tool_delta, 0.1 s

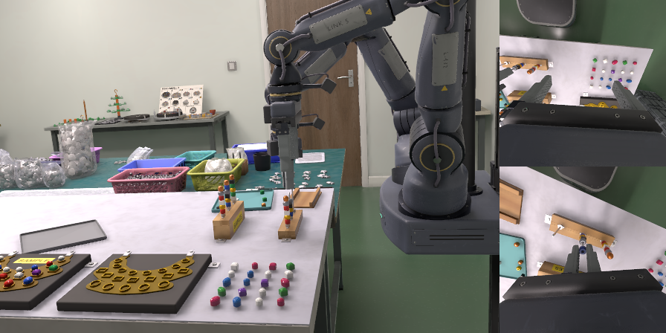R 71 326 1295, 0 100 0, 25 0 -97, 12. L 65 218 1069, 0 100 0, -20 0 -98, 110. Base. Camera 1297, -2 21 98, 100 8 0

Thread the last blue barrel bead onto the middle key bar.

R500500508500500500488 L500500500500500500500 B500500500
